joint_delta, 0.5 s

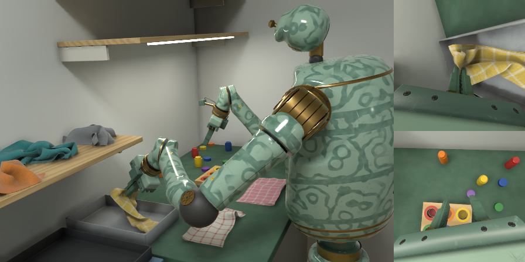R joints 38 14 -3 111 138 145 116, 553 -284 157, 47 0 -88, 22 -97 12, 45. L joints 49 30 -48 101 43 -89 -41, 621 180 105, 72 -1 -70, -62 45 -64, 3. Torso joints 309. Base. Camera -107 1129 579, 43 -87 -24, -90 -43 -5

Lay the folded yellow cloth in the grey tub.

L479476506412404626535497 B500500500
